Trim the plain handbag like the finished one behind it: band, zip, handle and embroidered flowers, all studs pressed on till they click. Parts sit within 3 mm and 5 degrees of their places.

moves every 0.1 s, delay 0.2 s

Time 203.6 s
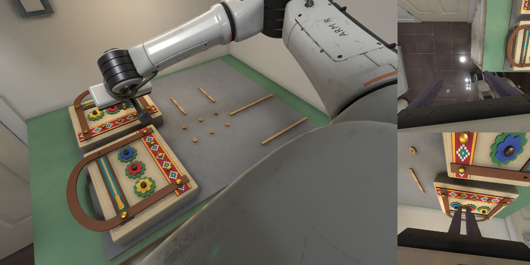C548 R440595359465575556415500447012e533522341 L392562240500600500575500566128e390501165 E459548

R487502448
R486502450
R488504457
R491506466
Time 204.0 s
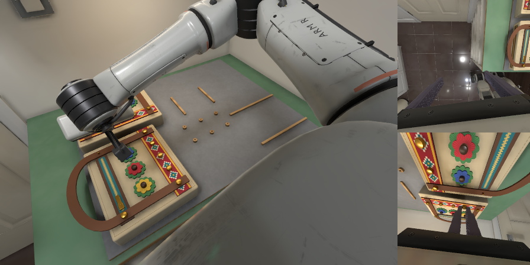C548 R434596337465575556415500447012e518521337 L392562240500600500575500566128e390501165 E459548

R495508480
R498507493
R500505500
hold
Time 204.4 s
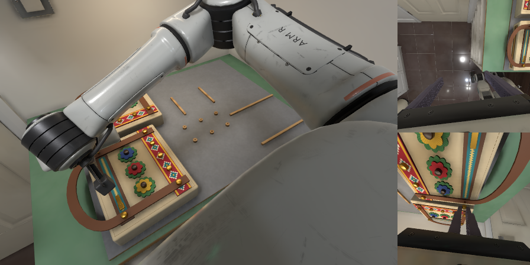C548 R432598327465575556415500447012e511523334 L392562240500600500575500566128e390501165 E459548

hold
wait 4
R500501500500500501500
R500502501499500501500
R500504501499500501500
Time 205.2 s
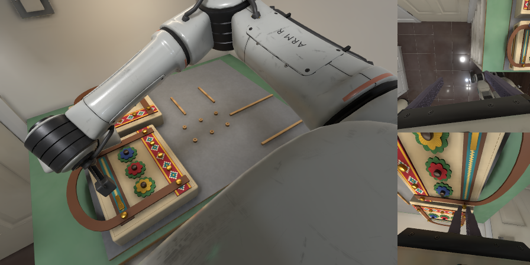C548 R432599328465575556415500447012e511524334 L392562240500600500575500566128e390501165 E459548

R500504500
R500505499
R500505499
R500504500
